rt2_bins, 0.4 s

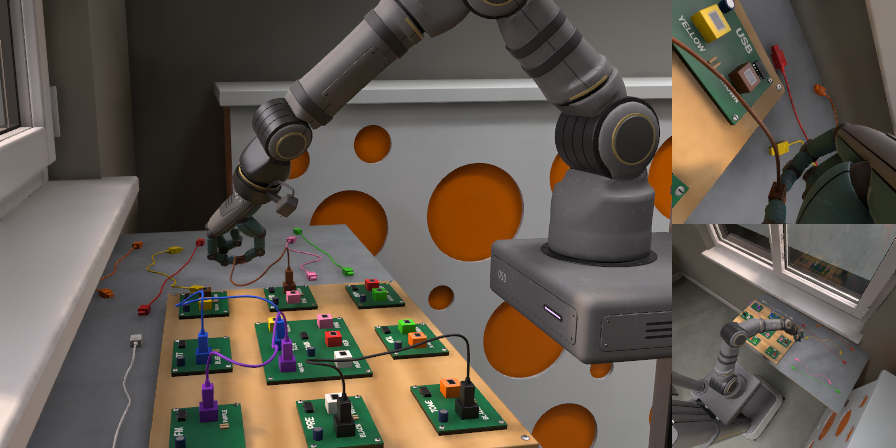R 534 -126 849, -27 -38 -89, 96 -20 -20, 3, tips 15 28 90, 17 49 92, 6 38 53. Base. Camera 582 909 1133, -17 -96 -22, -98 18 -1

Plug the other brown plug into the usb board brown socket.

0 127 128 157 149 97 87 255 128 128 128 128 128 128 128 128 128 128 128 128
